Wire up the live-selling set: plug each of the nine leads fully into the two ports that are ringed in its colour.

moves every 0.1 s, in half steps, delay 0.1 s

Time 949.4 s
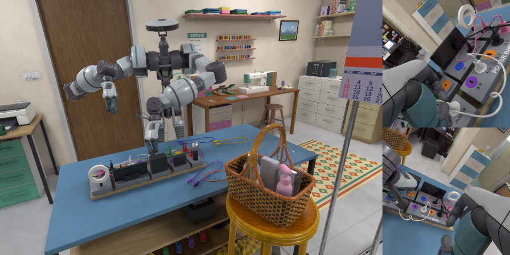C521 R390581527500600500518500402008t524538634i526579635m509554593e297563617 L446630500510599499499501600000t523452633i527431636m509444579e533540585

hold
hold
L500500500t501496498i500504498m500500499
L500498500m500501501
Lm500501502
L500498500m500501503
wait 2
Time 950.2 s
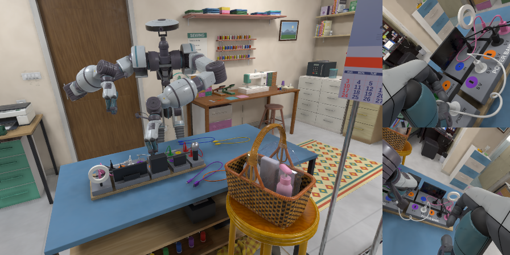C521 R391581527500600500518500402008t524538634i526579635m509554593e297563617 L446629500511599499499501600000t523451633i527431636m509445581e533540585

hold
Li501503498m500500501
Lt501500499i500500499m500500503
Lt501506499i500495499m500500507
Lt501511501i499491500m500500508
Lt500510500i499491500m500500507
Li499495500m500500505
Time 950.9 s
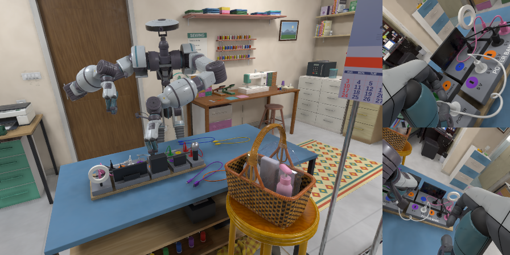C521 R391580527500600499518500402008t524538634i526579635m509554593e297563617 L446629500511599499499501600004t524459633i527424635m509445589e533540585

hold
hold
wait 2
R503500500 L500498500
R516506507 L500482500e499484499
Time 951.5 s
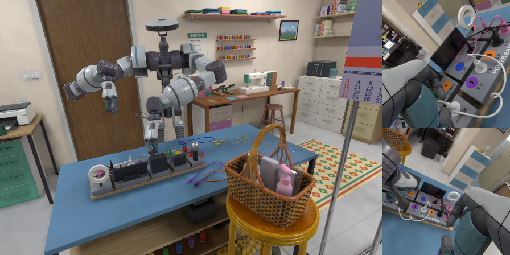C521 R391581527500600500518500402008t524538634i526579635m509554593e297563617 L446629500510599499499501600009t524463633i526421635m509445593e533540585

R532514516500498500500 L501464501e504472499
R557524526 L511436506e518458501
R576532537497498500500 L527424513e537454509
R595536544 L558420521501498507500e573454526
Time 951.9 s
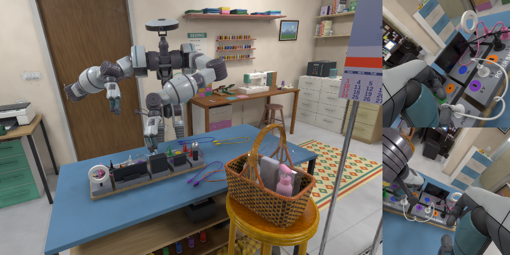C521 R398584530500600499518499402008t524538634i526579635m509554593e301568614 L447620501511599499499501600009t524463633i526421635m509445593e537532586

R606540550494498500500 L588428531504496516500e607464545
R613544551497496500500 L610446543508494523500e631480564
R612544550497496500500 L617452544510494527500e636490577
R607542548497498500500 L617456544511494531500e634494587
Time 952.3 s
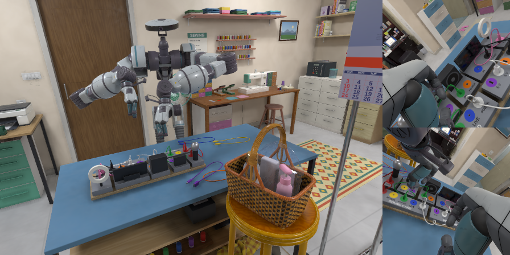C521 R420592540501600496520496402008t524538634i526579635m509554593e314580607 L464607508500600502496498600009t524463633i526421635m509445593e561527597

R606546550496498499500 L614458544510492533500e626498595
R603548553496498499500 L616458546508492531500e619500602
R599552557496496499500 L616456546508492531500e607498608
R593562562497496500500 L617460547508494531500e599502611
